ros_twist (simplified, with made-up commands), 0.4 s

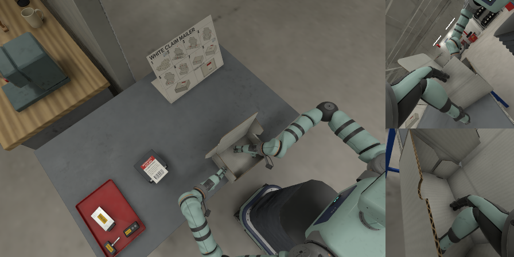R 493 31 813, 3 1 -100, 85 52 3, 81, tips 14 -10 102, 18 89 104, 3 90 105. L 490 240 909, 5 -47 -88, -9 88 -47, 81, tips 13 10 103, 18 -90 104, 4 -90 105. Base. Camera 462 416 1887, 27 -24 -93, -65 -76 0

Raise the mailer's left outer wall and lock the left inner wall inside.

right_twist: {linear: {x: 0.000, y: 0.000, z: 0.000}, angular: {x: 0.00, y: 0.00, z: 0.00}}
right_gripper: {position: 0.072}
right_thumb: {thumb_x: 0.000, thumb_y: 0.000, thumb_z: 0.000}
right_index: {index_x: 0.000, index_y: 0.000, index_z: 0.000}
right_middle: {middle_x: 0.001, middle_y: -0.003, middle_z: -0.001}
left_twist: {linear: {x: 0.015, y: -0.104, z: -0.004}, angular: {x: -0.29, y: 0.00, z: -0.31}}
left_gripper: {position: 0.081}
left_thumb: {thumb_x: 0.000, thumb_y: -0.003, thumb_z: 0.000}
left_index: {index_x: 0.000, index_y: 0.007, index_z: 0.001}
left_middle: {middle_x: -0.001, middle_y: 0.006, middle_z: 0.000}
cmd_vel: {linear: {x: 0.000, y: 0.000}, angular: {z: 0.000}}
